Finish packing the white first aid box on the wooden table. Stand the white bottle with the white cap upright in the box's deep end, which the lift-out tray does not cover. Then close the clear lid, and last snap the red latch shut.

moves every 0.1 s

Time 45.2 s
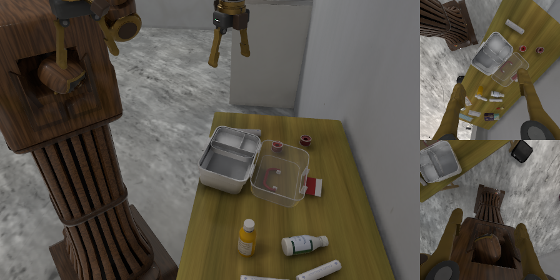C538 R432570412499600499420499440100e359499395 L511588452499600499580501560100e440500458

R498500501 L498500501
R499501502 L499500502
R499505502e510513492 L499504502e512513490
R499511502e510519492 L499511502e512520490
R499518501e510527492 L499518501e512527490
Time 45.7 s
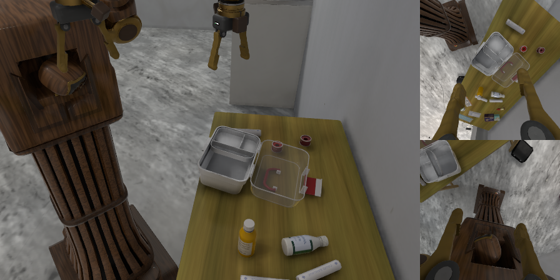C538 R432572413499600500420499440100e359501395 L511590452499600500580501560100e440501458

R499524501e510532491 L499524501e512532490
R499530501e511535491 L499530501e514535490
R499532502e511536491 L499532502e514536490
R499530502e511535492 L499530502e513536490
R499528502e510535492 L499528502e512535490
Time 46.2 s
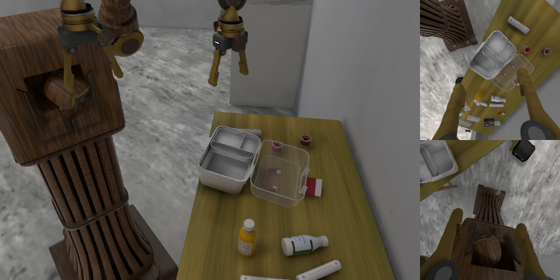C538 R432583412499600500420499440100e359511395 L511601452499600500580501560100e441512457

R499527501e510534492 L499527501e512535490
R499525501e510534492 L499525501e511534491
R499526501e510534491 L499526501e511534491
R499525502e509534491 L499525502e511534491
R499526502e509534492 L499526502e511535491
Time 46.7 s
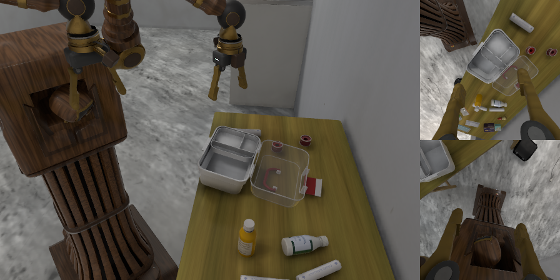C538 R432596412499600500420499440100e359522395 L511613452499600500580501560100e441523457

R499526502e509535492 L499526502e511535491
R499526501e509535492 L499526501e511536491
R499528501e509535492 L499527501e511536490
R499527501e509535492 L499527501e511535490
R499527502e509534492 L499527501e511535491
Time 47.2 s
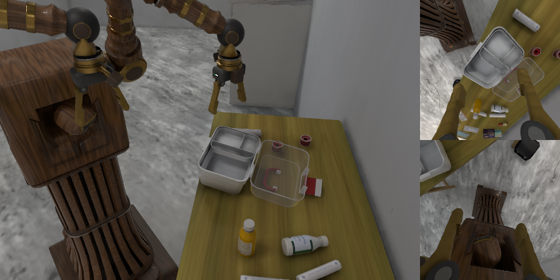C538 R432607412500600500420499440100e359534395 L511625452499600500580501560100e441534457

R499525502e509534492 L499526502e511534491
R499526502e509534492 L499526502e511534491
R499525501e509534492 L499525502e511534491
R499523501e508534492 L499523501e509534491
R499518501e507532493 L499518501e508532492
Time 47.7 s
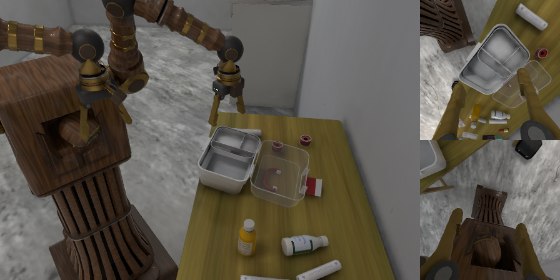C538 R432617412499600500420499440100e359545395 L511635452499600500580501560100e441546457

R499511501e508524493 L499511501e508524492
Le509516492
hold
hold
hold
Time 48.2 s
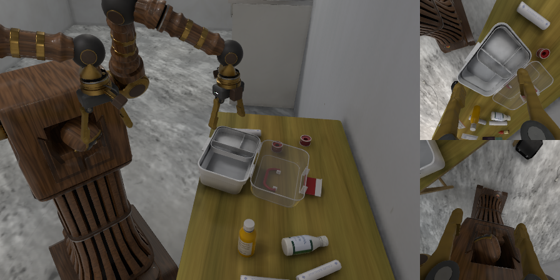C538 R432619412500600500420499440100e359549395 L511638452499600500580501560100e440550458

R485500502 L505502491499509498476
R470500501 L512504480499518495500
R453500501 L519507466499529493500
R444500500e460498480 L524509458499535491500
R444500501e462504472 L527512453499540489500
